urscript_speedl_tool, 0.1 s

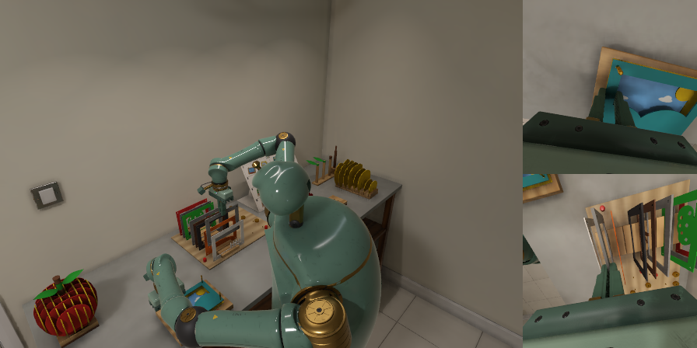R -186 742 1158, 0 100 0, -71 0 71, 2. L -333 906 771, 0 100 1, 72 -1 69, 17. Base. Camera 952, -1 44 90, 100 2 0

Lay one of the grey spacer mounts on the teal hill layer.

speedl(in_tool([0.000, -0.008, -0.234, 0.00, 0.00, 0.00]), a=5) # right
rq_move(254) # right
speedl(in_tool([-0.005, 0.006, 0.011, 0.00, 0.00, 0.00]), a=5) # left
rq_move(190) # left
set_base([0.000, 0.000, 0.00])
